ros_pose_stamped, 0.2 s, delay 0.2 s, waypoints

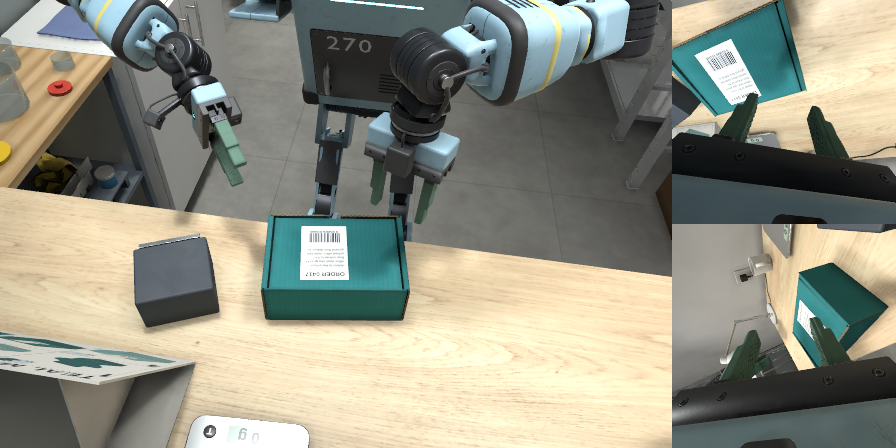R 514 -174 202, 71 57 -41, -32 -26 -91, 60. L 562 81 219, 16 -4 -99, 39 92 3, 60. Base. Camera 1080 55 765, -65 -8 -76, -15 99 3
right_pose: {position: {x: 0.5145, y: -0.1743, z: 0.2020}, orientation: {x: -0.758, y: 0.361, z: -0.236, w: 0.489}}
right_gripper: {position: 0.0600}
left_pose: {position: {x: 0.5620, y: 0.0808, z: 0.2191}, orientation: {x: 0.200, y: 0.977, z: -0.002, w: 0.081}}
left_gripper: {position: 0.0599}
base: {forward: 0.0000, left: 0.0000, turn_left: 0.000}

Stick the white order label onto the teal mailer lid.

right_pose: {position: {x: 0.5154, y: -0.1760, z: 0.2021}, orientation: {x: -0.760, y: 0.361, z: -0.234, w: 0.488}}
left_pose: {position: {x: 0.5620, y: 0.0818, z: 0.2191}, orientation: {x: 0.199, y: 0.977, z: -0.002, w: 0.081}}
base: {forward: 0.0010, left: 0.0003, turn_left: 0.000}
